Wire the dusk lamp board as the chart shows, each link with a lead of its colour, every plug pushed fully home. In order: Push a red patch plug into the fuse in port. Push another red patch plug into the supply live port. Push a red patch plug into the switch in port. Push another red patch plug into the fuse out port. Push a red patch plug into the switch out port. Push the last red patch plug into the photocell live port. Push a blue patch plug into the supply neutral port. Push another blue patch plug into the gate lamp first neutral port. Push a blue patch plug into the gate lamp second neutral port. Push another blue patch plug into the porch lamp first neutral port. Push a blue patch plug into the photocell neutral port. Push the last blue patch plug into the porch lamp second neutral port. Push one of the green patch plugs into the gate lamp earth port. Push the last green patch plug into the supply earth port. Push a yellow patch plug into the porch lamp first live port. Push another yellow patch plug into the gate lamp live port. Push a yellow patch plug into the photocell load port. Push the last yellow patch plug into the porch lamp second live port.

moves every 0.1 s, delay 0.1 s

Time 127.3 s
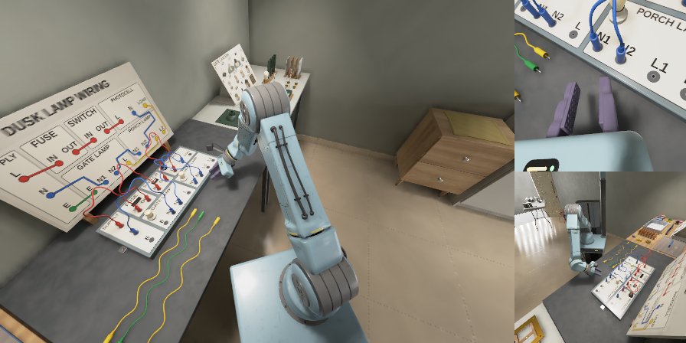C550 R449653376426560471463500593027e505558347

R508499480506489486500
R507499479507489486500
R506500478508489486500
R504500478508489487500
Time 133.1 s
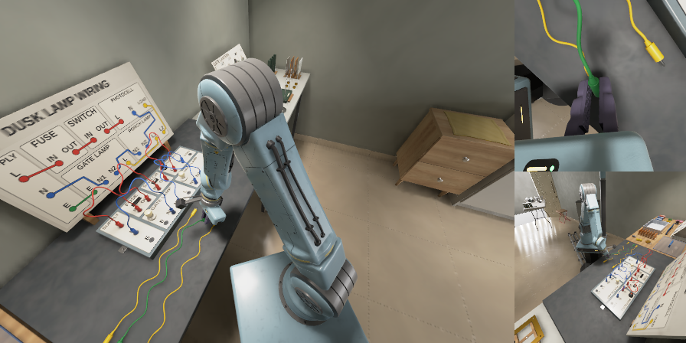C550 R452655323464589474441500581011e496536313

R486491494492510514500
R483493496492510514500
R481495498493510514500
R479496500493510514500
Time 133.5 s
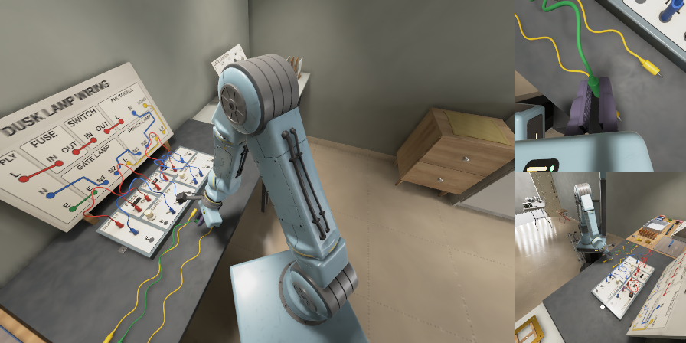C550 R446651320443577470454500589011e501536319

R478496501494509515500
R476497502495509516500
R475497503495509516500
R473498504495508516500
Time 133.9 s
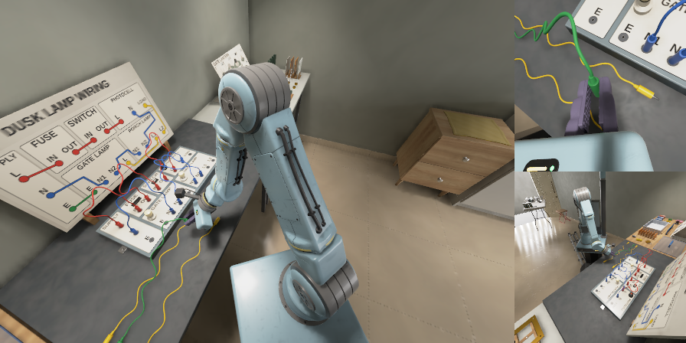C550 R437649320424559473467501595011e499541325

R470500505496507517500
R468501506496506517500
R469502506496505515500
R471503505497503513500
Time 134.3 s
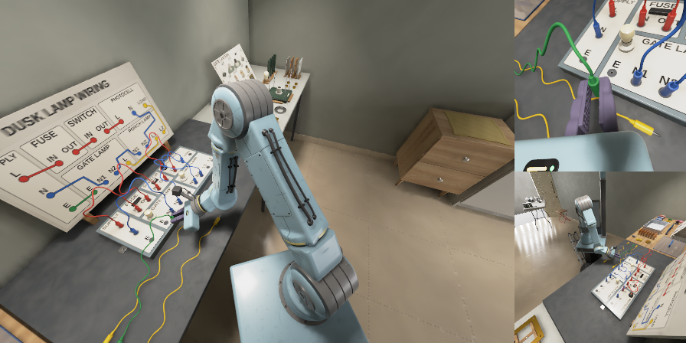C550 R424649322409537479478501598011e493552334

R477506504499501509500
R484508503500500505500
R492505501
hold
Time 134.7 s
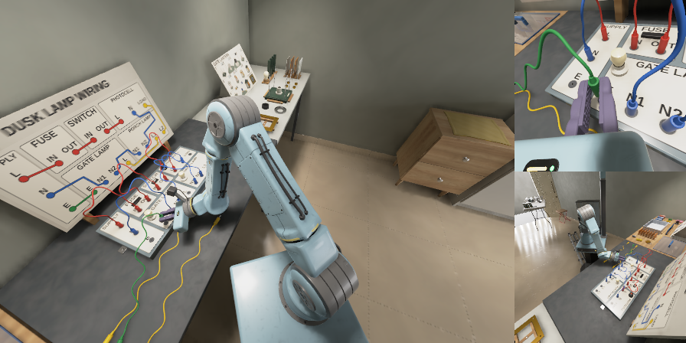C550 R414651325404523481481500598011e487562339

hold
R501504500499500499500
R501507500499500498500
R501507500
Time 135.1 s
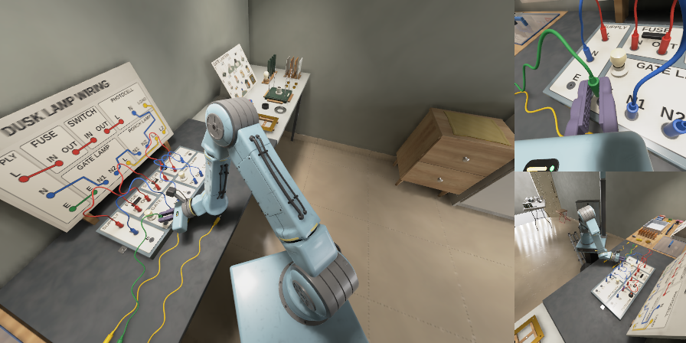C550 R413652325404523481481501598011e486563340

R501506499
R500507500
R500507500
hold
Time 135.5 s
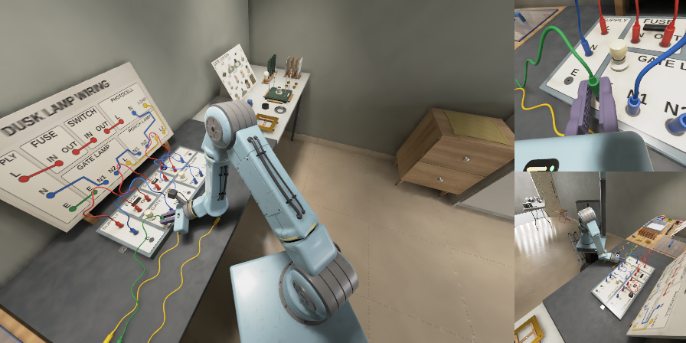C550 R413655324405524481481501598011e485565341

hold
hold
R501508500
R501513500
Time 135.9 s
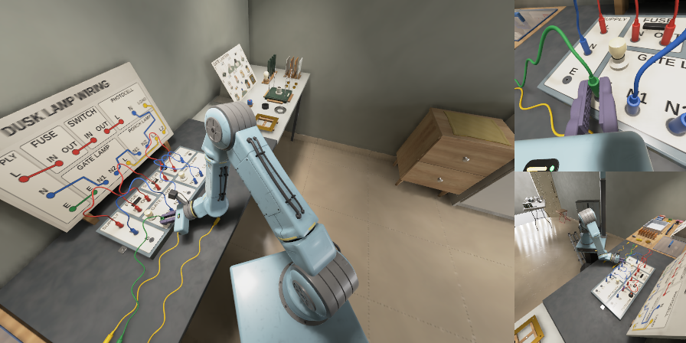C550 R413656324405524481481501598011e485566341

R501514500
R500514499
R501511499
hold
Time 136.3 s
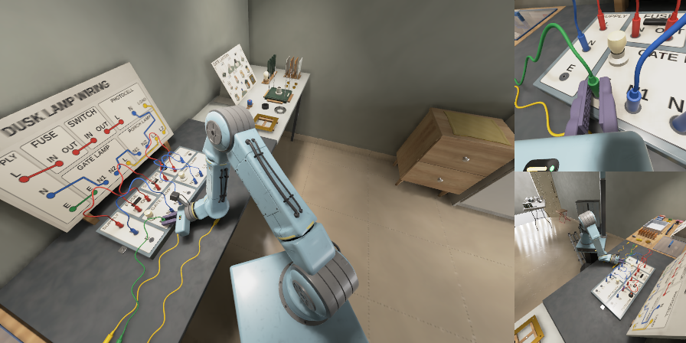C550 R413659325404522481481501598012e484570343

hold
hold
R500505500500499498500
R500503501499500499515
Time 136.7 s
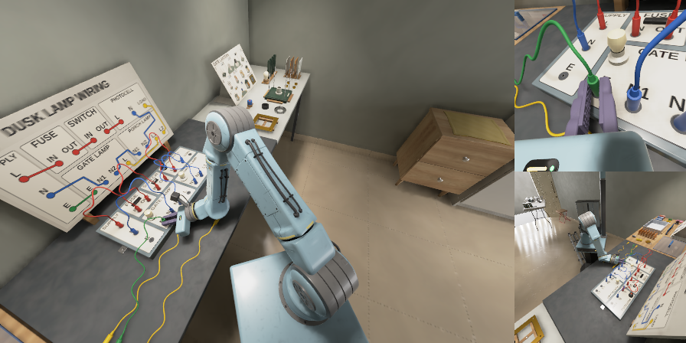C550 R413659325404522481481501598011e484570343

R500502501
hold
hold
R501499500
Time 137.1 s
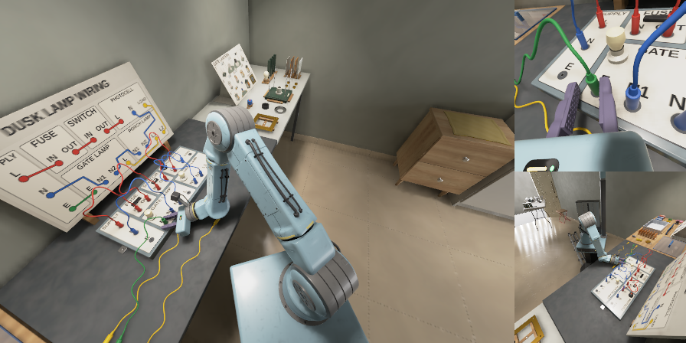C550 R413659325404522481481502598026e484570343

R505497504
R511495506500499500500
R519493496501495499500
R525491483501491497500
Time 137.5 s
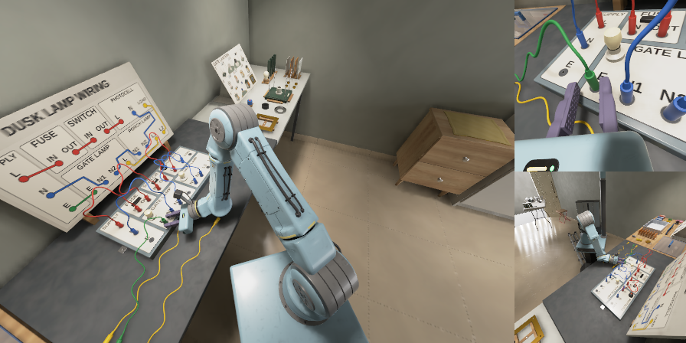C550 R417658326405522480480502598026e486569344

R522491471501487495500
R516494462502484494500
R510496456503482493500
R507497455503482494500
